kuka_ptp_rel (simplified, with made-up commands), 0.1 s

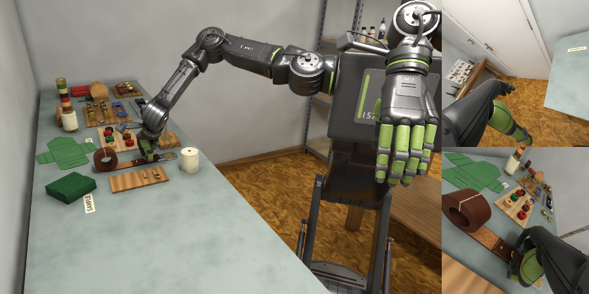R joints 57 110 -96 94 65 -73 129, 117 -714 869, -1 1 -100, -68 -74 0, 12, tips 17 28 106, 20 66 108, 6 43 73, -10 40 64, -22 40 56. L joints 115 8 -86 103 79 -95 93, 421 -65 1149, 0 0 -100, -100 0 0, 96, tips 15 12 123, 21 -106 124, 4 -106 125, -13 -107 122, -28 -104 102. Torso joints 432. Base. Camera 941 -174 1400, -85 -28 -45, -32 95 1

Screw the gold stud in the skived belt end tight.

R: PTP_REL {A1 0.07, A2 2.87, A3 -2.06, A4 2.34, A5 -5.11, A6 8.06, A7 -6.88}
R: SET_little({little_x 0.6, little_y 0.3, little_z 1.0})
